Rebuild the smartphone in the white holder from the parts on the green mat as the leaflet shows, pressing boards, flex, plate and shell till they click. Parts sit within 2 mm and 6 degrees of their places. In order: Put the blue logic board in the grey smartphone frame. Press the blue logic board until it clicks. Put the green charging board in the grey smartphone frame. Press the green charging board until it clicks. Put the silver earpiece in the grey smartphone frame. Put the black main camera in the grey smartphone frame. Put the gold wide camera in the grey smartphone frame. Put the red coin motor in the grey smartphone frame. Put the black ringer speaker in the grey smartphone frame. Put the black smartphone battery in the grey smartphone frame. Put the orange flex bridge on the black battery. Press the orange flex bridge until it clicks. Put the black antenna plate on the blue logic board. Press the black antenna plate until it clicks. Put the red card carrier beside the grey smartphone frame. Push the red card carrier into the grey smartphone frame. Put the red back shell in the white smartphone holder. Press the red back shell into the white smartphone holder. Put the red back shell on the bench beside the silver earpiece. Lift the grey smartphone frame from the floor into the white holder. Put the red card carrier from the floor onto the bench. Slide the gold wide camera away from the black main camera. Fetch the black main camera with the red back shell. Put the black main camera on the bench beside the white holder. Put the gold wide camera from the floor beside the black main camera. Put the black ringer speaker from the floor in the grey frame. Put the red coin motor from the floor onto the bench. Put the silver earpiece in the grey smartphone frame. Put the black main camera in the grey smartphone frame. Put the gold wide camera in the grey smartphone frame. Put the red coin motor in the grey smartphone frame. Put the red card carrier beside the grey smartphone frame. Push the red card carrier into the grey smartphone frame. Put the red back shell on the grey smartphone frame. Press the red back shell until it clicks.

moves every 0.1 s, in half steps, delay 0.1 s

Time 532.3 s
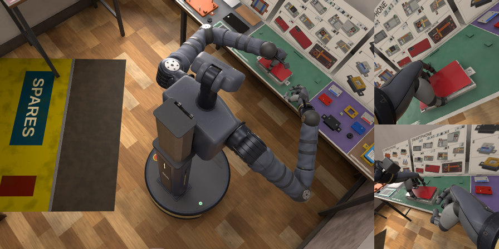C566 R629817431446562556572499570004t518533607i518561608m506544574r490540566l479539560e629828317 L623826473504600497423501436050t515498624i515410625m506455562r490458556l478458551e535801499

Lt500493501i501507501r500499500
Lt500498500i500502500
Lt500501500i500499500r500501500
Lt500502500i500498500r500501500
Lt500503500i500497500
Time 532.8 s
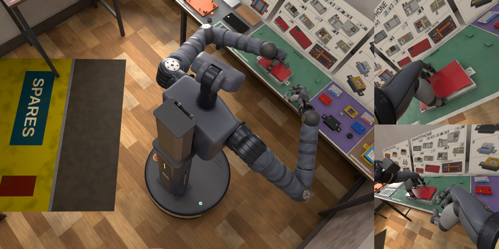C566 R629817431446562556572499570004t518533607i518561608m506544574r490540566l479539560e629828317 L623826473504600497424501436053t515499624i515408625m506455562r490458556l478458551e535801499

hold
Lm500501503r500501502l500501501
Lm500501507r500502503l500501503
Lm500502507r500501506l500501503
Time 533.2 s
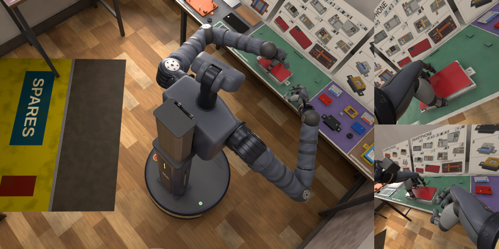C566 R629817431446562556572499570004t518533607i518561608m506544574r490540566l479539560e629828317 L623826473504600497424501436056t515502624i515406625m506456564r490459557l478459552e535801499

Lm500500506l501501505
Lm500500505r500500503l500500503
Lm500499504r500500502l500500503
L497490497r500500502
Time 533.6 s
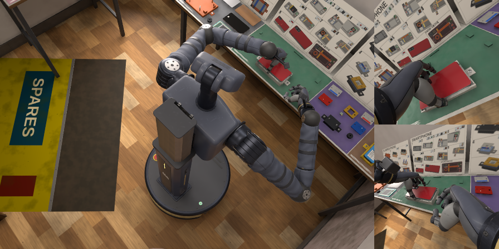C566 R629817431446562556572499570004t518533607i518561608m506544574r490540566l479539560e629828317 L623826473504600497424501436055t515502624i515406625m506457572r490460563l478460557e535801499

L491482495r500500502
L478484483r500500502l500500501
L463494473r500500502
L460500467l501501502e489500506
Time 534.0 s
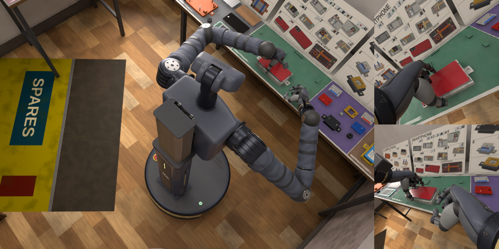C566 R629817431446562556572499570004t518533607i518561608m506544574r490540566l479539560e629828317 L620824470504600497424501436056t515502624i515406625m506456574r490460565l478460558e535800500

L464500471t500499500
L479504484499500502500
L493508496
L500512500
